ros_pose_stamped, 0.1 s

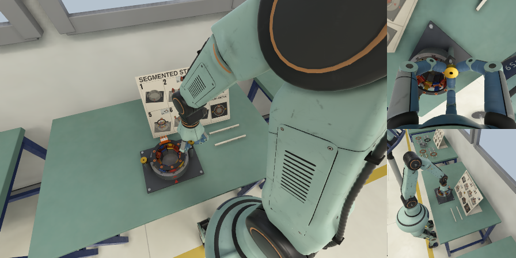R 338 93 129, 1 -1 -100, -98 -18 -1, 21, tips 0 -19 132, 16 8 132, -16 8 132. Base. Camera 36 187 698, 53 -18 -83, -32 -95 0
pose: {position: {x: 0.3384, y: 0.0926, z: 0.1293}, orientation: {x: -0.767, y: 0.642, z: -0.009, w: 0.000}}
gripper: {position: 0.0211}
thumb: {thumb_x: 0.0000, thumb_y: -0.0195, thumb_z: 0.1319}
index: {index_x: 0.0164, index_y: 0.0084, index_z: 0.1324}
middle: {middle_x: -0.0158, middle_y: 0.0081, middle_z: 0.1319}
base: {forward: 0.0000, left: 0.0000, turn_left: 0.000}

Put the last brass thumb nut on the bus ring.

pose: {position: {x: 0.3391, y: 0.0934, z: 0.1245}, orientation: {x: -0.767, y: 0.642, z: -0.009, w: 0.000}}
gripper: {position: 0.0056}
thumb: {thumb_x: 0.0000, thumb_y: -0.0152, thumb_z: 0.1296}
index: {index_x: 0.0101, index_y: 0.0043, index_z: 0.1289}
middle: {middle_x: -0.0098, middle_y: 0.0048, middle_z: 0.1285}
base: {forward: 0.0001, left: 0.0001, turn_left: 0.000}
